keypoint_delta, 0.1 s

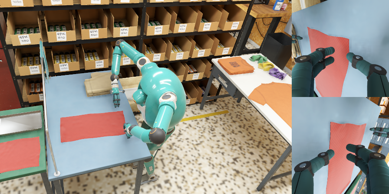R -106 1423 1522, 14 65 -74, 33 -74 -59, 24, tips 0 -21 145, 12 20 146, -12 20 146. L -7 1429 1258, -22 75 62, 23 66 -72, 25, tips 0 22 145, 12 -20 146, -12 -20 146. Base. Camera 2279, 6 65 76, 100 -10 0

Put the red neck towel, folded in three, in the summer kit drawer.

R486496508479488484492481486t500500500i500501500m500500500 L495486498506509485503508495t500500500i500499500m500500500 B500500500
